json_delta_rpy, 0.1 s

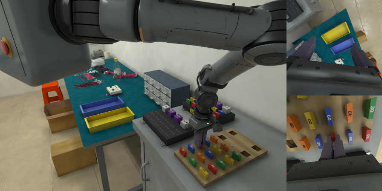R 361 -381 48, 0 0 -100, -91 42 0, 9. L 320 184 415, 0 0 -100, -42 91 0, 94. Base. Camera -226 -577 550, 69 57 -44, 62 -78 -3

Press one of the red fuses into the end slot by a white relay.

{"right": {"position": {"x": 1.5, "y": 3.8, "z": 15.1}, "rotation": {"roll": 0.0, "pitch": -0.1, "yaw": 2.0}, "grip": 0.00}}
